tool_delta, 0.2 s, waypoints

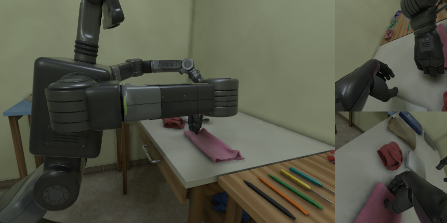R 138 317 840, 4 99 -13, -28 14 95, 31, tips 15 24 124, 21 70 125, 4 70 125, -12 70 122, -27 72 109. L 205 212 983, 7 100 -6, -82 9 56, 28, tips 15 -25 124, 21 -68 125, 4 -69 125, -12 -69 122, -28 -71 109. Base. Camera 1139, 1 26 96, 100 -4 0

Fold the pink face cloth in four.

R500501504500500500501t500500500i500500500m500501500r500500500l500500500 L500500500500500500501t500501500i500500500r500500500l500500500
